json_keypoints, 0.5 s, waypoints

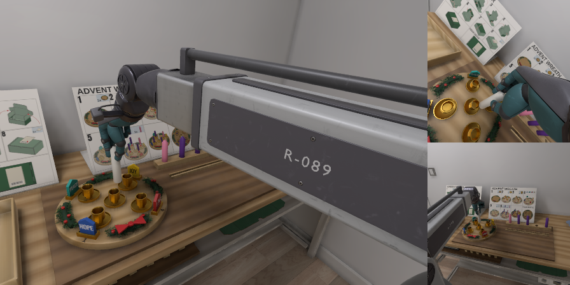R 693 174 183, 1 -1 -100, 97 26 1, 13, tips 15 33 122, 24 61 123, 6 62 123, -8 28 64, -17 31 57. Base. Camera 126 280 493, 73 -53 -43, -54 -84 10
{"arm": {"points": [691.7, 175.2, 303.3, 676.5, 169.7, 183.2, 708.8, 178.4, 183.4], "thumb": [15.2, 32.9, 121.5], "index": [23.7, 60.8, 122.5], "middle": [5.5, 61.9, 123.1], "ring": [-7.7, 28.4, 64.2], "little": [-16.9, 31.1, 56.8]}, "base": [0.0, 0.0, 0.000]}

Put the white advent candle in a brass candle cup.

{"arm": {"points": [687.9, 186.5, 281.3, 678.8, 183.4, 161.3, 698.5, 189.0, 161.4], "thumb": [14.4, 43.9, 118.5], "index": [22.4, 56.4, 121.7], "middle": [5.4, 54.5, 120.4], "ring": [-7.9, 28.5, 62.4], "little": [-16.2, 30.7, 58.1]}, "base": [-0.1, 0.2, 0.000]}
